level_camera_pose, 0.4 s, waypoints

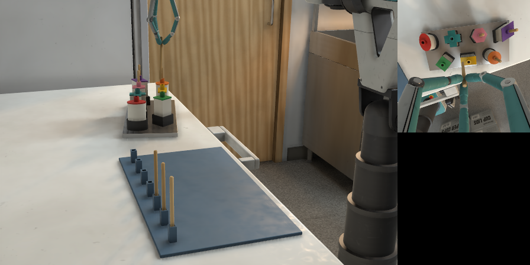R -118 294 1671, 0 100 0, 55 0 84, 5, tips 0 -8 199, 8 5 200, -8 5 200. Base. Camera 1425, 0 34 94, 100 0 0
R470574668500600500555500584005t500500500i500500500m500500500 B500500500

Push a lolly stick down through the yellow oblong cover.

R470577672500600500555500584000t500501500i497498499m504498499
